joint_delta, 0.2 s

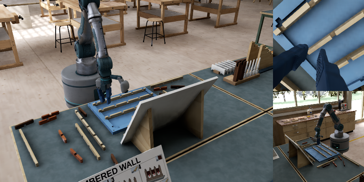R joints 28 25 130 2 24 46, 393 -194 65, 2 0 -100, 97 24 2, 24. Torso joints 170. Base. Camera 1267 -1145 825, -50 72 -47, 82 57 0

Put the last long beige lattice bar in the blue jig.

R551534432499534310500 B500500500
